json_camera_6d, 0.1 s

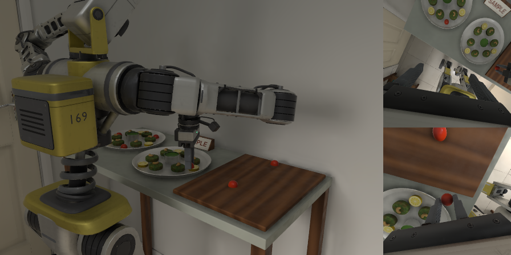R -7 116 1032, 0 96 27, -20 27 -94, 28. L -338 -167 1085, 6 92 40, 92 10 -37, 110. Base. Camera 462, 0 -96 -27
{"right": {"position": [-0.007, 0.116, 1.032], "rotation": [0.980, 0.049, -0.191, -0.197, 0.265, -0.944], "gripper": 0.028}, "left": {"position": [-0.338, -0.167, 1.085], "rotation": [0.382, -0.389, 0.838, 0.922, 0.102, -0.373], "gripper": 0.110}, "base": [0.000, 0.000, 0.000]}

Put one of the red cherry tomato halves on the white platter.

{"right": {"position": [-0.049, 0.106, 1.068], "rotation": [0.981, 0.051, -0.188, -0.195, 0.268, -0.943], "gripper": 0.027}, "left": {"position": [-0.338, -0.167, 1.086], "rotation": [0.382, -0.388, 0.839, 0.922, 0.101, -0.373], "gripper": 0.110}, "base": [0.000, 0.000, 0.000]}
